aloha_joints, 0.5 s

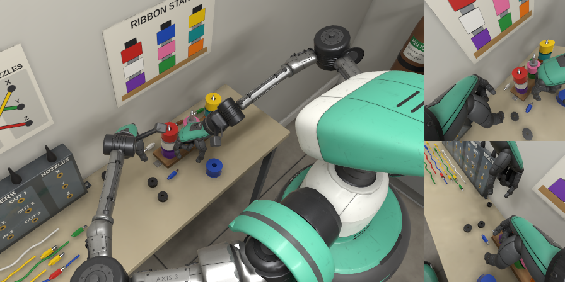R joints 95 34 -112 113 53 -43 69, 425 29 136, -10 14 -99, 85 52 -1, 29, tips 15 17 124, 15 77 126, 6 43 74, -10 40 66, -21 39 60. L joints 78 59 -84 105 78 -47 30, 510 138 191, -10 -24 -97, -92 39 -1, 29, tips 15 -16 124, 15 -77 126, 7 -44 74, -10 -40 66, -22 -39 59. Torso joints 363. Base. Camera -38 484 1081, 39 -46 -80, -71 -70 7
[1.369, 1.024, -1.469, 1.834, 1.363, -0.819, 0.523, 0.30, 0.015, -0.016, 0.124, 0.015, -0.077, 0.126, 0.007, -0.044, 0.074, -0.010, -0.040, 0.066, -0.022, -0.039, 0.059, 1.650, 0.594, -1.950, 1.967, 0.932, -0.748, 1.200, 0.30, 0.015, 0.017, 0.124, 0.015, 0.077, 0.126, 0.006, 0.043, 0.074, -0.010, 0.040, 0.066, -0.021, 0.039, 0.060, 0.363, 0.000, 0.000, 0.000]

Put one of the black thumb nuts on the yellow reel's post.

[1.283, 1.236, -1.475, 1.720, 1.773, -0.738, -0.061, 0.30, 0.015, -0.016, 0.124, 0.015, -0.077, 0.126, 0.007, -0.044, 0.074, -0.010, -0.040, 0.066, -0.022, -0.039, 0.059, 1.634, 0.245, -1.942, 1.604, 1.014, -0.773, 1.119, 0.30, 0.015, 0.017, 0.124, 0.015, 0.077, 0.126, 0.006, 0.043, 0.075, -0.010, 0.040, 0.066, -0.021, 0.039, 0.060, 0.363, 0.000, 0.000, 0.000]
